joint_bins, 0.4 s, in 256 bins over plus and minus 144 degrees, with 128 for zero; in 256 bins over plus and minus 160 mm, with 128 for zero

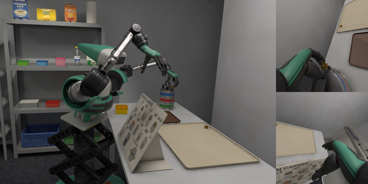R joints 130 37 -57 97 81 -115 55, 496 -135 1169, 0 0 -100, 100 0 0, 96, tips 15 -12 123, 21 106 124, 4 106 125, -13 107 122, -28 104 102. L joints 82 109 -54 75 117 -75 -38, 397 663 962, 0 0 -100, -99 14 0, 23, tips 18 -28 124, 24 -66 126, 6 -66 125, -10 -40 63, -21 -39 57. Torso joints 127. Base. Camera 866 -1207 1312, -38 90 -21, 92 39 3

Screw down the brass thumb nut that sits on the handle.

128 128 128 128 128 128 128 255 128 128 128 128 128 128 128 128 128 128 128 128 128 128 128 116 137 132 144 107 138 183 70 128 129 128 128 125 128 128 126 128 128 128 128 128 128 128 128 128 128 128
